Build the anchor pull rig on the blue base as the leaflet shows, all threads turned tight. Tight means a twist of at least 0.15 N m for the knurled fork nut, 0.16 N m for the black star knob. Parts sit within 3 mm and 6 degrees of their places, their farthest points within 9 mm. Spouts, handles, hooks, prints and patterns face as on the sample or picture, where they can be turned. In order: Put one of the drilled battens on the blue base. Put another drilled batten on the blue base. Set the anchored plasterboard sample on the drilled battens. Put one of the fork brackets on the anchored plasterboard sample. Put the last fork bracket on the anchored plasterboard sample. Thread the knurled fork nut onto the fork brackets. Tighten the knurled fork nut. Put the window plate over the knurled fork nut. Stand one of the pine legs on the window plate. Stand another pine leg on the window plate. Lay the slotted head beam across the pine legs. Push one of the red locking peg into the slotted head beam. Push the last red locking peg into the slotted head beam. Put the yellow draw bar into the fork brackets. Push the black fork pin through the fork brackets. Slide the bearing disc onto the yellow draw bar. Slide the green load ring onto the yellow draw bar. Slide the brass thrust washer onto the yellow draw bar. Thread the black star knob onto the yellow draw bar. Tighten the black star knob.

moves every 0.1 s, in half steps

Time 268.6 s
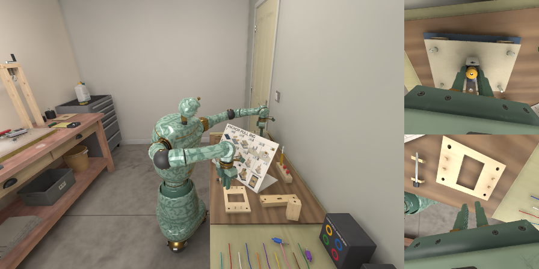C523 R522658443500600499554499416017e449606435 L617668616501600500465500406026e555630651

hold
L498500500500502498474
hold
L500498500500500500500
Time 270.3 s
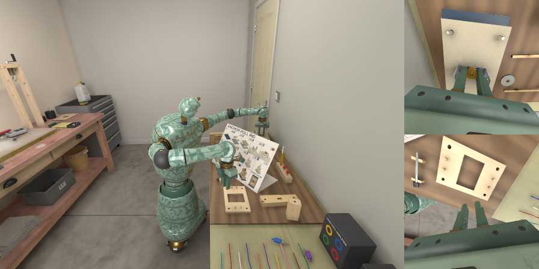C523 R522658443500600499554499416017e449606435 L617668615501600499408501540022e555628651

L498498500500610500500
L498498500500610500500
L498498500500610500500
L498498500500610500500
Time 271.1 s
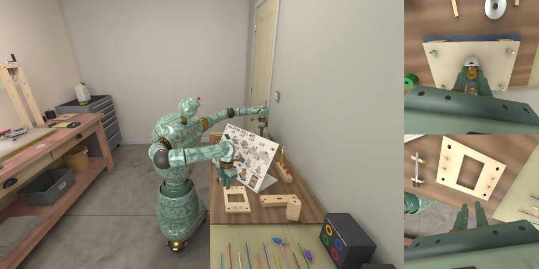C523 R522658443500600499554499416017e449606435 L617668615501600499550500586022e554626651

L498498500500610500500
L500498500500610500500
L500498500500610500500
L498498502500610500500
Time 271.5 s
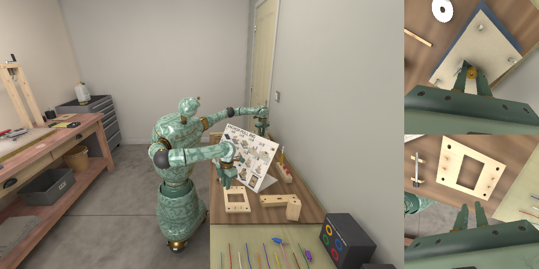C523 R522658443500600499554499416017e449606435 L617668615501600499595499530022e554625651

L498498502500610500500
L498498500500608500500
L498498500500608500500
L500498500500610500500
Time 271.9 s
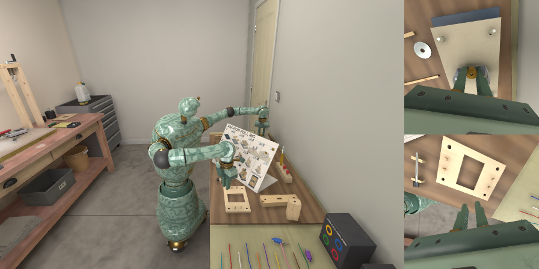C523 R522658443500600499554499416017e449606435 L617668615501600499586499449022e554624651

L500498502500604500500
L498498502500564500500
hold
L498498500
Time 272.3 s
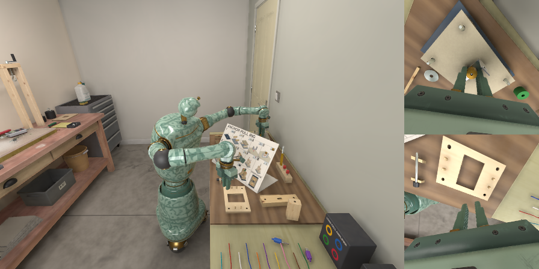C523 R522658443500600499554499416017e449606435 L617668615501600500542499409022e554624651

L498498500500500500500
L498498500500500500510
L498498500500500500504
L498496500
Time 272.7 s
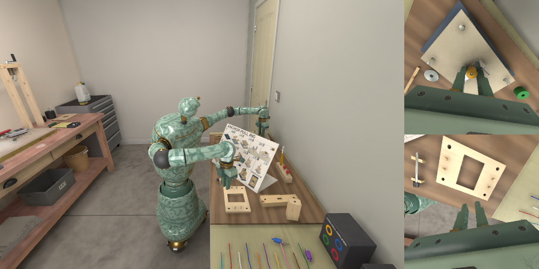C523 R522658443500600499554499416017e449606435 L617668615501600500542499409026e554624651

L500490502500494500500e500490502
L500482502500482500500
L500484500500452500500
L498490500500420500500
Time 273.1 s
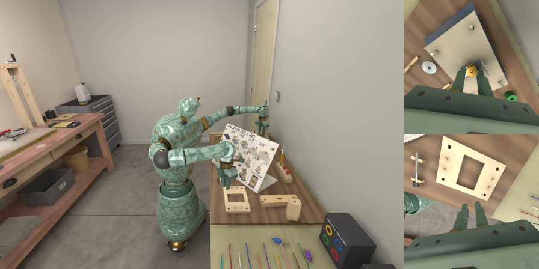C523 R521658443500600499554499416017e449606435 L617666615501600500565499424026e554622651

L498496500500400500500
L498498500500392500500
L500498500500390500500
L500500502500390500500
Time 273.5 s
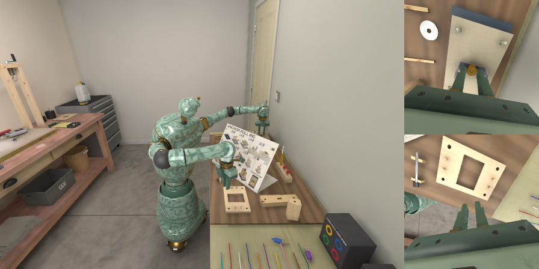C523 R522658443500600499554499416017e449606435 L617665615501600499600499496026e555624651

L498500500500390500500
L498498500500390498500
L500498502500392498500
L500498502500392500500
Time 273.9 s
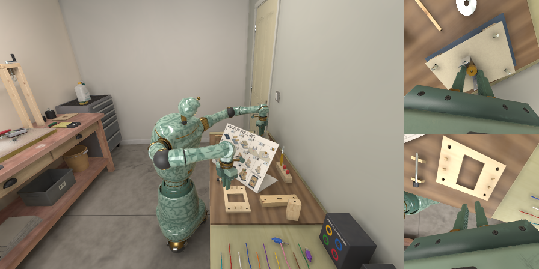C523 R521658443500600499554499416017e449606435 L617665616501600500570499572026e555625651

L498500500500390500500
L498500500500390500500e500502500
L500498502498390500500
L500498500498390500500
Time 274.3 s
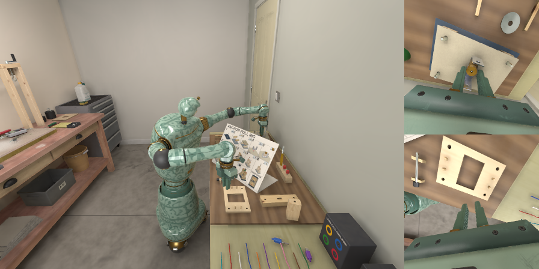C523 R522658443500600499554499416017e449606435 L617665615501600499503501600026e555626651

L498500500500390500500
L498500500500390500500
L498498502500390500500
L500498500500390502500
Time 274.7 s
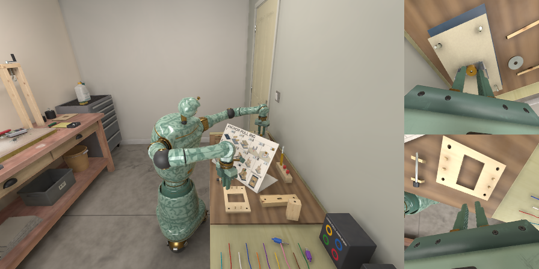C523 R522658443500600499554499416017e449606435 L617665616502600499420502561026e555628651

L500498500500390502500
L498500500500390500500e502498500
L498498500500390500500
L498498500500390500500
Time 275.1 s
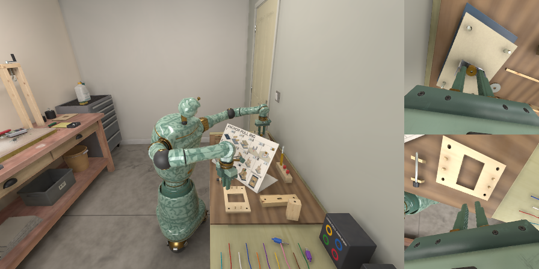C523 R522658443500600499554499416017e449606435 L617665615501600499402501480026e555628650

L500500502500390500500
L500500502500390500500
L498502500500390500500
L498506500500398500500
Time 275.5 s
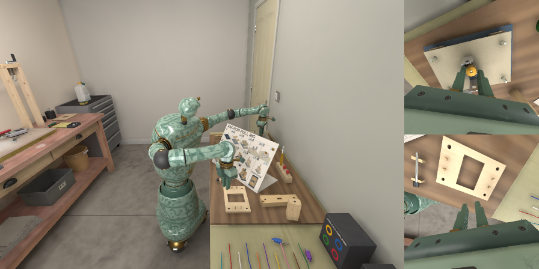C523 R522658443500600499554499416017e449606435 L617666615501600500441501419026e555630650

L498510502498438500500
L498514502498478500500
L500510500
hold
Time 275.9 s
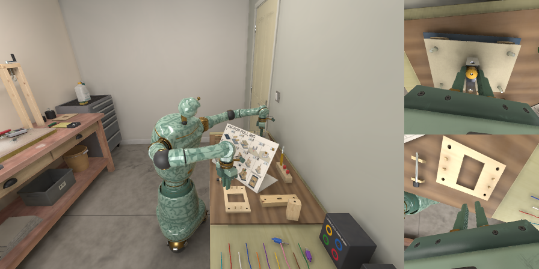C523 R522658443500600499554499416017e449606435 L617668615501600499466500406026e555631651

hold
hold
L498498502500500500474
hold
hold
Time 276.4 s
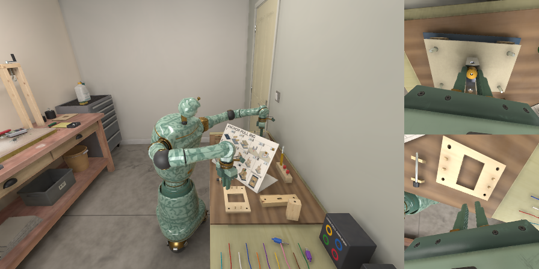C523 R522658443500600499554499416017e449606435 L617668615501600499466500406022e555631651

hold
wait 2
L498498500500508500500
L500498500500548500500
L500498500500590500500
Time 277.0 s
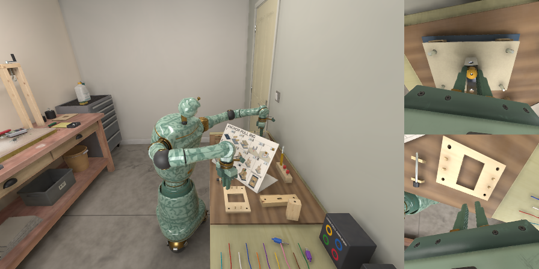C523 R522658443500600499554499416017e449606435 L617668615501600499459500409022e555631651

L498498500500606500500
L498498500500608498500
L498498500500610498500
L498498500500610500500
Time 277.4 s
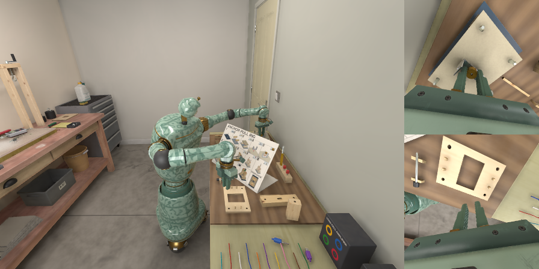C523 R522658443500600499554499416017e449606435 L617668615501600499403501477022e555630651

L498498500500610500500
L498498500500610498500
L500498502500610498500
L500498502500610498500
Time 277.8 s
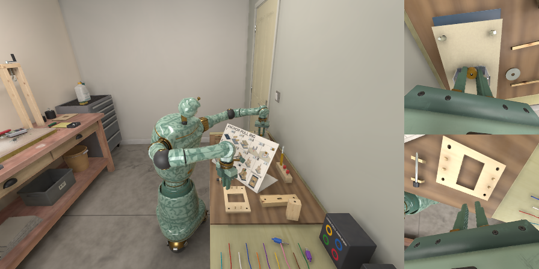C523 R522658443500600499554499416017e449606435 L617668615501600499418501557021e555629651

L498498500500610498500e500486502
L498498500500610498500
L498498500500610498500
L500498500500610500500
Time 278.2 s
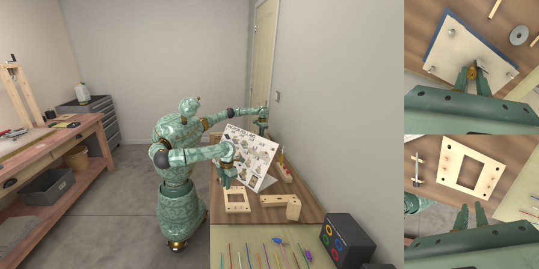C523 R522658443500600499554499416017e449606435 L617668615501600499488501599021e555627651

L500498500500610500500
L500498500500610500500
L498498500500610500500
L498498500500608498500
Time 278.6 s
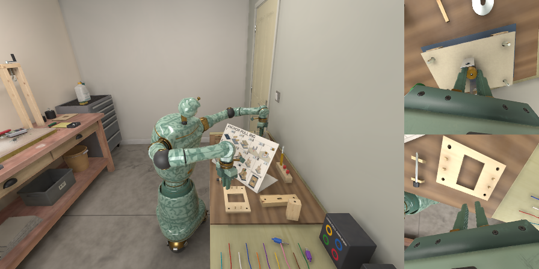C523 R522658443500600499554499416017e449606435 L617668615501600499567500575021e555626651

L498498500500608498500
L498498500500610500500
L500500500500610500500
L500498500500610500500
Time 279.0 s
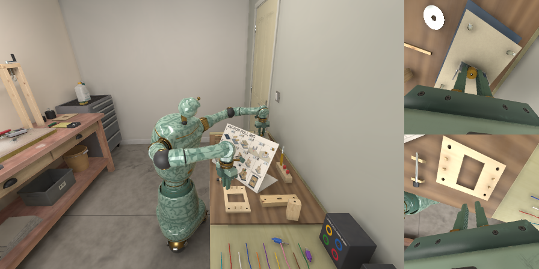C523 R522658443500600499554499416017e449606435 L617669615501600500600499501021e554625651

L500498500500610500500
L500498500500610500500
L498498500500610500500
L498498500500602500500
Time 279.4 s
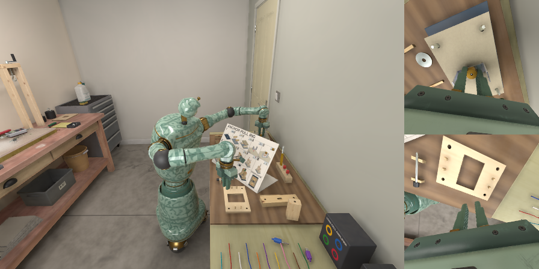C523 R522658443500600499554499416017e449606435 L617669615501600500574499433021e554625651

L498498500500564500500
hold
hold
hold
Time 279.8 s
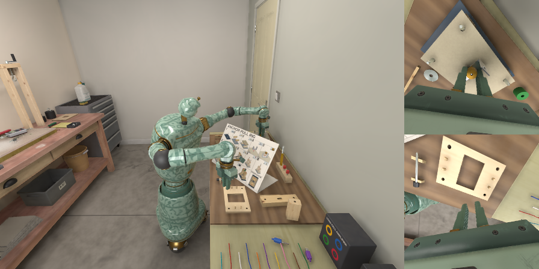C523 R522658443500600499554499416017e449606435 L617669615501600500543499410021e554624651

L498498502500500500510
L498498502500500500505
hold
L500500500
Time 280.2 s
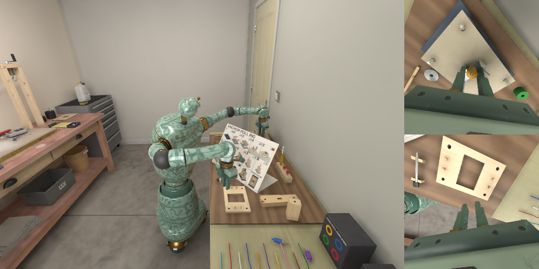C523 R521658443500600499554499416017e449606435 L617668615501600500543499410026e554624651

L500494500500496500500
L500486500498492500500
L500482500498470500500
L498488502500434500500e500490502
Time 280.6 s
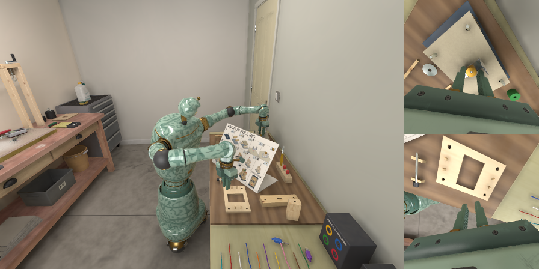C523 R521658443500600499554499416017e449606435 L617666615501600499553498415026e554624651

L498494500502408500500e498494498
L498496500500396500500
L500498500500390500500
L500498502500390500500
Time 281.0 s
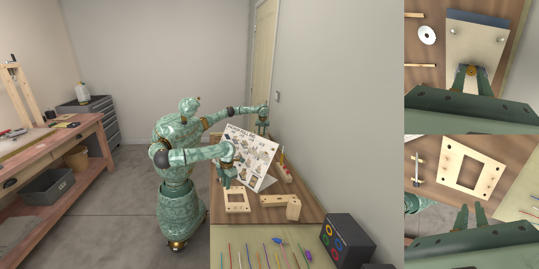C523 R522658443500600499554499416017e449606435 L617666615501600499597499476026e554624651

L498500500500390500500
L498500500500390500500
L500498502500390500500
L500498502500390500500
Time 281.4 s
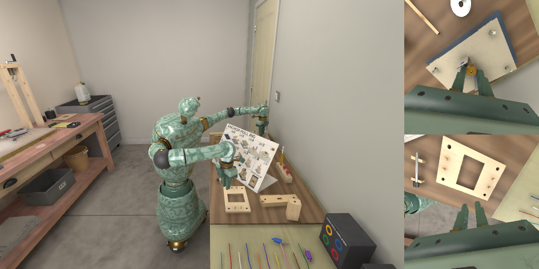C523 R522658443500600499554499416017e449606435 L617666616501600499576500565026e555625651

L498498500500390500500
L498500500500390500500
L498500500500390500500
L498498500500390500500
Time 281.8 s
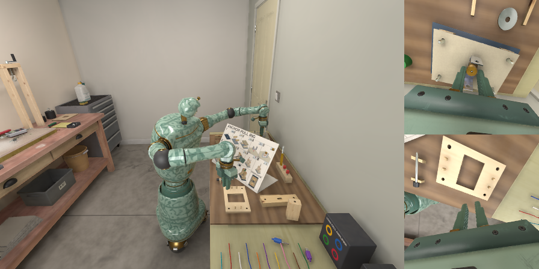C523 R522658443500600499554499416017e449606435 L617666615501600499502501600026e555627651

L500498502500390500500
L500498502500390500500
L498498500500390500500
L498500500500390500500e502496500
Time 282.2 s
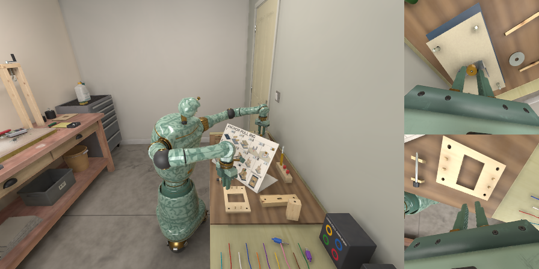C523 R522658443500600499554499416017e449606435 L617666615501600499426501567026e555628651

L500500500500390500500
L500498500500390500500
L498498500500390500500
L498498502500390500500
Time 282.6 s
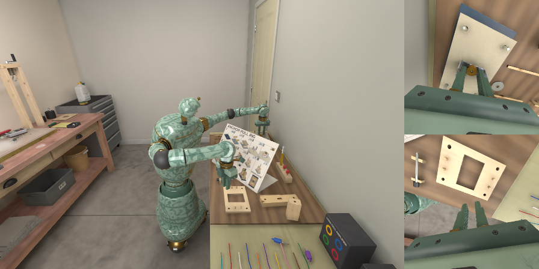C523 R522658443500600499554499416017e449606435 L617665615502600500401502489026e555628650

L498498500500390500500
L500500500500390500500
L500502500498392500500
L498504502498390500500
